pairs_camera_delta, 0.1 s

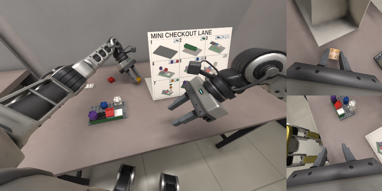R 99 61 311, -59 57 57, -2 -72 70, 48. L -36 -101 570, 57 74 35, -46 64 -62, 30. Base. Camera 372, 0 -70 -72

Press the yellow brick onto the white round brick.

L: position x=-8 y=-4 z=-29 rotation rx=-0.5 ry=-2.8 rz=-2.9 grip=-30 | base forward=+0 left=+0 turn_left=+0.0
